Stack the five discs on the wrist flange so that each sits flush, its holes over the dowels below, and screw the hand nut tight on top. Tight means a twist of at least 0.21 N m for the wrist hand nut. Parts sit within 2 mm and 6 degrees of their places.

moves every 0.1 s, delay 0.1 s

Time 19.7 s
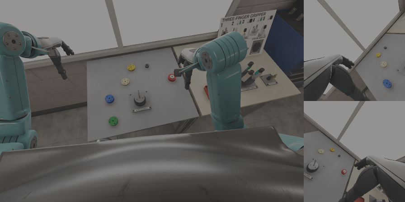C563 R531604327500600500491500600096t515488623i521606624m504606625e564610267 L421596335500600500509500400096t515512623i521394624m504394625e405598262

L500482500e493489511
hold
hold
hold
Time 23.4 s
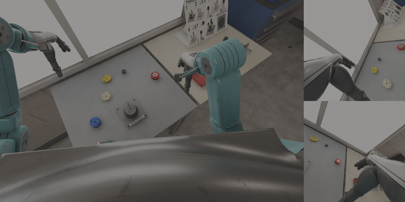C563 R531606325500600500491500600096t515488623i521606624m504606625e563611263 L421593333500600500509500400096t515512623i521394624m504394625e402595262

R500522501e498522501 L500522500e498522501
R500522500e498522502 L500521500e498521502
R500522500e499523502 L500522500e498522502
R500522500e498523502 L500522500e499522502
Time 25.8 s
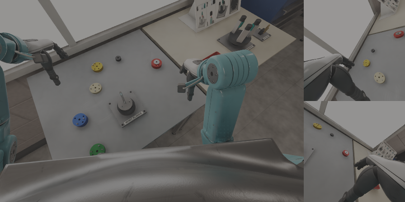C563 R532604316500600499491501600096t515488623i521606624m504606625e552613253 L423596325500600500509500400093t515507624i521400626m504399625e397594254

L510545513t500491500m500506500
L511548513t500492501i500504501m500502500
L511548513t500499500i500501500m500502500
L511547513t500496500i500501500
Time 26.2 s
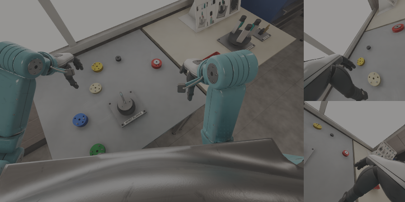C563 R532604316500600499491501600096t515488623i521606624m504606625e552613253 L428616331500600499509499400075t515497625i521408626m504405625e401600248

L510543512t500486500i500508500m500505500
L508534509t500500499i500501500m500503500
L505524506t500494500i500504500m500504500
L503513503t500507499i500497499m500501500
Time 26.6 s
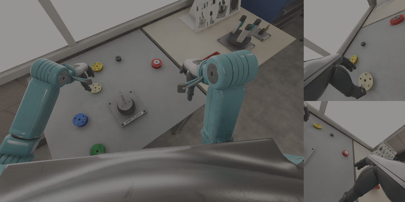C563 R532604316500600499491501600096t515488623i521606624m504606625e552613253 L431630334500600500509500400066t515492625i521412626m504409625e405603246

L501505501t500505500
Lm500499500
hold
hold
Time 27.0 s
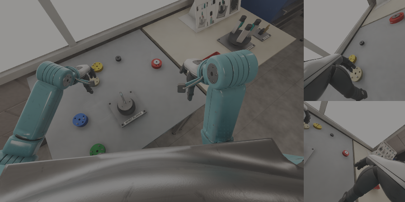C563 R532604316500600499491501600096t515488623i521606624m504606625e552613253 L431632335500600500509500400071t515496624i521410625m504410625e406604246

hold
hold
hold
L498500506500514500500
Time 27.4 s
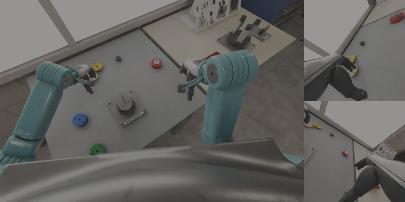C563 R532604316500600499491501600096t515488623i521606624m504606625e552613253 L431632335500600500509500400072t515497624i521410625m504410625e406604246

L495500512500528500500
L493500515500534500500
L493500515500535499500
L493499515500535499500
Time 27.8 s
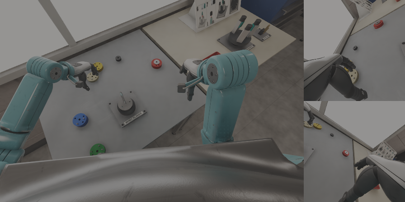C563 R532604316500600499491501600096t515488623i521606624m504606625e552613253 L429632340500600500466500406072t515497624i521410625m504410625e397596251

L493499514500535499500
L494499514500534500500
L494500513500531500500
L497500508501520499500
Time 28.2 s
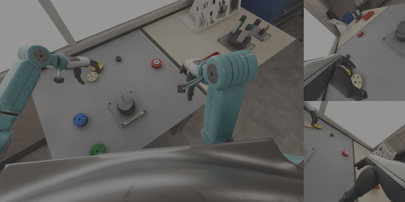C563 R532604316500600499491501600096t515488623i521606624m504606625e552613253 L426632346500600499426499433072t515497624i521410625m504410625e396589262

hold
L500499500500501500500
hold
hold
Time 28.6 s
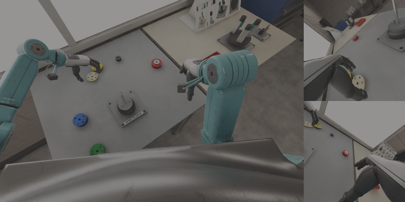C563 R532604316500600499491501600096t515488623i521606624m504606625e552613253 L426631347501600500421500438072t515497624i521410625m504410625e396588264

hold
hold
L498501503500507501500
L497501507500515501500
L497500509500518500500
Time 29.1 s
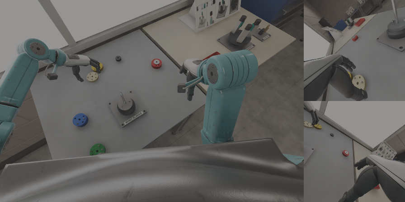C563 R532604316500600499491501600096t515488623i521606624m504606625e552613253 L425632348500600500417500444072t515497624i521410625m504410625e398586268

L497500508500518500500
L497500508500518500500
L497500508500517500500
L499500505500511500500
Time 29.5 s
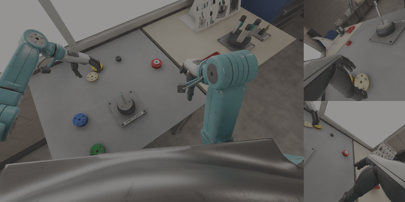C563 R532604316500600499491501600096t515488623i521606624m504606625e552613253 L424632351500600500406500467072t515497624i521410625m504410625e402581278

hold
hold
L499499500500500500500
hold
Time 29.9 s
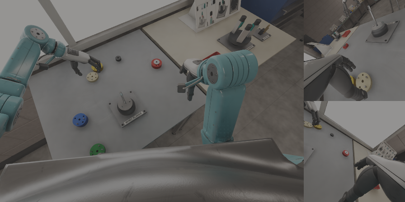C563 R532604316500600499491501600096t515488623i521606624m504606625e552613253 L424632352500600500404500474072t515497624i521410625m504410625e403580279

L500500500
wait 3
L500501500t500498500i500502500m500501500
L499503500t500493500i500505500m500502500
L499505500t500498500i500502500m500501500
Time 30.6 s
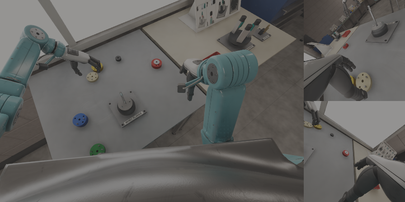C563 R532604316500600499491501600096t515488623i521606624m504606625e552613253 L424632352500600500404500474070t515496624i521411625m504410625e403580279

L499506499m500501500
L499506499
L499506500
L499506500
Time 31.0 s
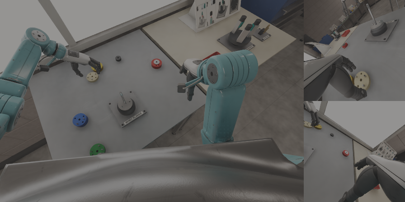C563 R532604316500600499491501600096t515488623i521606624m504606625e552613253 L423634352500600500404500474067t515494624i521412625m504411625e404580279

L500506500
L500506499
L500506500
L500506500
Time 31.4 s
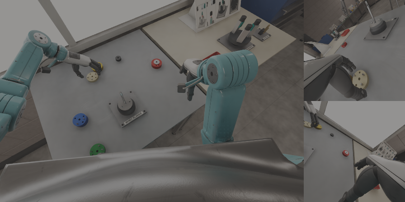C563 R532604316500600499491501600096t515488623i521606624m504606625e552613253 L423637352500600500404500474067t515494624i521412625m504411625e405580279

L500506500
L500506500
L500506500
L500506500
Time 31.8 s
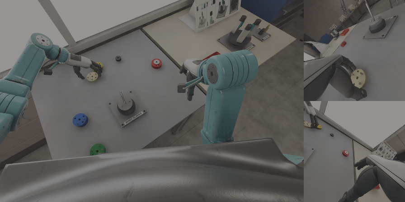C563 R532604316500600499491501600096t515488623i521606624m504606625e552613253 L423639352500600500404500474067t515494624i521412625m504411625e406581280

L500506500
L500506500
L500500500
hold
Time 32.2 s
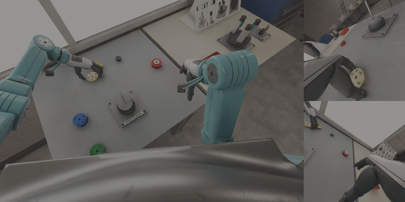C563 R532604316500600499491501600096t515488623i521606624m504606625e552613253 L423641352500600500404500474067t515495624i521412625m504412625e406581280

hold
hold
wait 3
Lt500497500i500504500m500503500
Lt500492500i500509500m500508500
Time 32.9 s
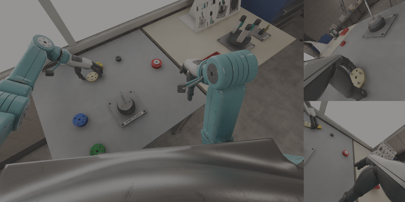C563 R532604316500600499491501600096t515488623i521606624m504606625e552613253 L423641352500600500404500474066t515494624i521413625m504412625e406581280

Lt500488500i500512500m500512500
Lt500497500i500502500m500501500
Lt501487498i500508499m500502499
Lt502475496i499515498m500505499
L500500500t502471494i499520497m500509498
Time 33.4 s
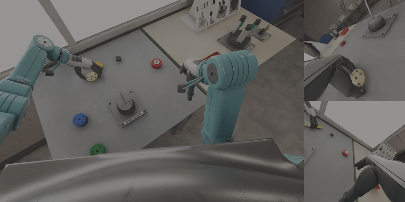C563 R532604316500600499491501600096t515488623i521606624m504606625e552613253 L423641352500600500404500474052t515486624i521420625m504419625e406581280

hold
Lt502470493i500523496m500511498
hold
hold
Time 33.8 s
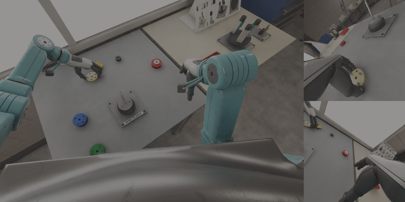C563 R532604316500600499491501600096t515488623i521606624m504606625e552613253 L423641352500600500404500474050t515486624i522421625m504420625e406581280

hold
L500486499500504500500t503473494i498520496m501509498
L502473498500510500500t503474495i498519497m501508499
L507463494500519500500t503475495i498518497
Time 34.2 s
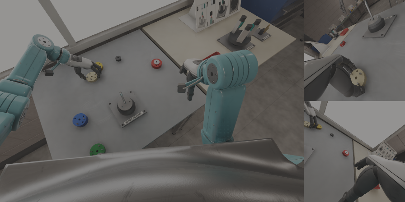C563 R532604316500600499491501600096t515488623i521606624m504606625e552613253 L423637351500600500403500477050t515486624i522421625m504420625e405579280

L515460488500527500500t502476496i499517497
L524462479500533500500m500507499
L531465472499536500500t502477496
L535467469499537500500e503493507
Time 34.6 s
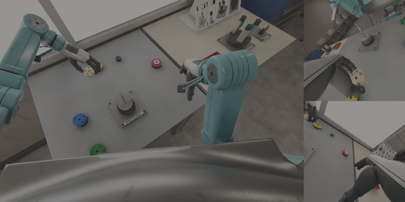C563 R532604316500600499491501600096t515488623i521606624m504606625e552613253 L431622345500600501401500517051t515486624i522421625m504420625e405576283

L536468469499538500500e501487509
L536469469499538500500e500481511
L536469468499538499500t502476495e502477513
L537470467499537499500e505475514
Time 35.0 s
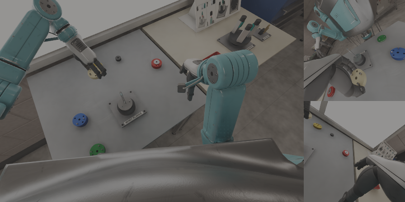C563 R532604316500600499491501600096t515488623i521606624m504606625e552613253 L446608332499600501425499566051t515486624i522421625m504420625e405569287

L538473466499537499500e509474516
L540480465499537500500t502474495i499518497m501508498e514475517
L540487465499536500500e519476517
L535495469499531500500e520479515
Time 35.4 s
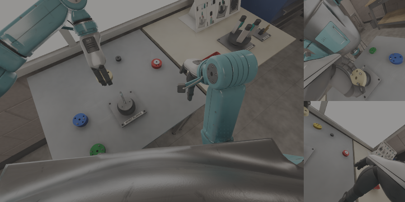C563 R532604316500600499491501600096t515488623i521606624m504606625e552613253 L459599320500600501462499593050t515486624i522421625m504420625e409561292

L528502475499525499500e519483512
L517510484499517499500e514489508
L509515492499509500500e508493505
L503511497e504497502
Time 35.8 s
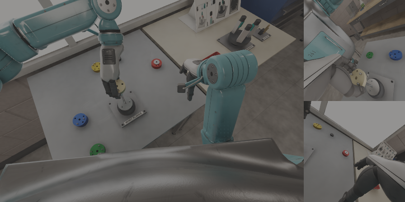C563 R532604316500600499491501600096t515488623i521606624m504606625e552613253 L471600309500600500500500600050t515486624i522421625m504420625e416553298

L501504500e501499501
L500500500500500499500
hold
hold
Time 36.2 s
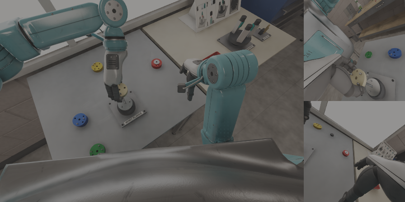C563 R532604316500600499491501600096t515488623i521606624m504606625e552613253 L472602309500600500502500600050t515486624i522421625m504420625e416553298

hold
hold
L501501501500499500500
L501503501500498500500e500496500
L501505501500498500500e500494501
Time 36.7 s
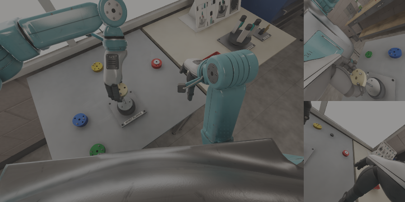C563 R532604316500600499491501600096t515488623i521606624m504606625e552613253 L472603309500600500500500600050t515486624i522421625m504420625e417552298

L500506501e500495501
L500510500e500501500
L500515500e501505499
L500523500
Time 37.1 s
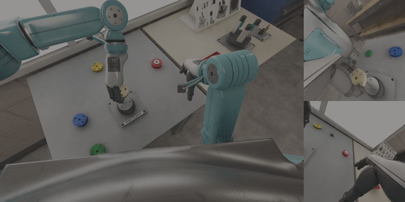C563 R532604316500600499491501600096t515488623i521606624m504606625e552613253 L472607309500600500499500600050t515486624i522421625m504420625e417552298

L500530500
L500535500
L500533500
L500526500
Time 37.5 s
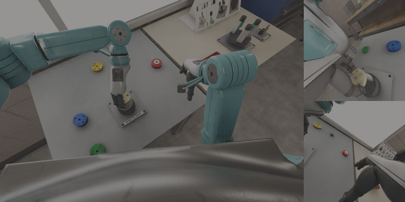C563 R532604316500600499491501600096t515488623i521606624m504606625e552613253 L472621309500600500499500600050t515486624i522421625m504420625e419559297

L500519500
L500513500
L500509500
L500507500
